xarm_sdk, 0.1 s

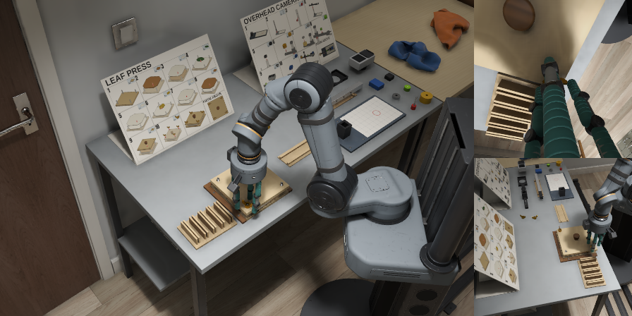R 427 -51 858, 0 -1 -100, -94 -33 0, 44. Base. Camera 376 953 2057, 6 -70 -71, -100 -9 1
arm.set_servo_cartesian([427.0, -51.3, 858.0, 179.8, -0.8, -70.6])
arm.set_gripper_position(294)
base.move(0.0, 0.0, 0.0)

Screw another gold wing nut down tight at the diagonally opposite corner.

arm.set_servo_cartesian([427.0, -51.3, 858.0, 180.0, -0.4, -44.1])
base.move(-0.1, 0.0, 0.0)
